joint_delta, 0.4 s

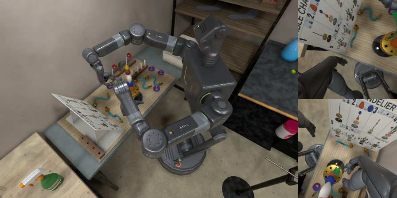R joints 108 21 -113 55 120 -96 3, 503 -188 1120, -70 -25 -67, 57 38 -73, 18, tips 15 31 124, 23 63 125, 6 64 126, -10 40 66, -21 39 60. L joints 94 23 -88 96 97 -93 83, 386 25 1077, -64 -12 -76, -75 -13 65, 96, tips 15 12 123, 23 -106 124, 6 -106 125, -10 -40 66, -22 -39 60. Torso joints 373. Base. Camera 346 559 1876, -5 -59 -80, -99 14 -4

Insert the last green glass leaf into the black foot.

R500500500501500500501501t500500500i500501500m500500500r500500500l501499499 L500501500501500500500500t500500500i500500500r500500500l500500500 B499502433
